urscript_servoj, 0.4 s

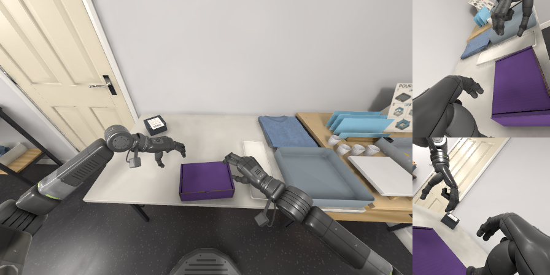R joints 2 46 -27 134 19 -24 22, 388 -93 959, 55 45 -70, 54 45 71, 55, tips 16 12 124, 24 81 126, 7 81 126, -10 40 66, -22 39 59. L joints 44 50 -42 112 77 -62 -15, 441 141 950, 9 -15 -98, -49 86 -18, 80, tips 15 1 124, 23 -95 125, 6 -94 125, -9 -40 66, -21 -39 60. Torso joints 311. Base. Head 0 41. Camera 76 0 1409, 74 0 -67, 0 -100 0
servoj([0.0275, 0.8047, -0.4645, 2.3438, 0.3356, -0.4228, 0.3845]) # right
rq_move(110) # right
set_thumb([0.016, 0.012, 0.124]) # right
set_index([0.024, 0.081, 0.126]) # right
set_middle([0.007, 0.081, 0.126]) # right
set_ring([-0.010, 0.040, 0.066]) # right
set_little([-0.022, 0.039, 0.059]) # right
servoj([0.7692, 0.8642, -0.7259, 1.9559, 1.3504, -1.0847, -0.2686]) # left
rq_move(42) # left
set_thumb([0.015, 0.001, 0.124]) # left
set_index([0.023, -0.095, 0.125]) # left
set_middle([0.006, -0.094, 0.125]) # left
set_ring([-0.009, -0.040, 0.066]) # left
set_little([-0.021, -0.039, 0.060]) # left
set_torso([0.311])
set_base([0.000, 0.000, 0.0000])
set_head([0.0008, 0.7209])

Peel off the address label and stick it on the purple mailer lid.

servoj([0.0181, 0.8052, -0.4591, 2.3535, 0.3299, -0.4243, 0.3847]) # right
rq_move(111) # right
set_ring([-0.009, 0.040, 0.065]) # right
set_little([-0.021, 0.039, 0.059]) # right
servoj([0.7658, 0.8709, -0.7232, 1.9691, 1.3495, -1.0835, -0.2618]) # left
rq_move(43) # left
set_middle([0.006, -0.095, 0.125]) # left
set_little([-0.022, -0.039, 0.060]) # left
set_base([0.084, -0.001, -0.0001])
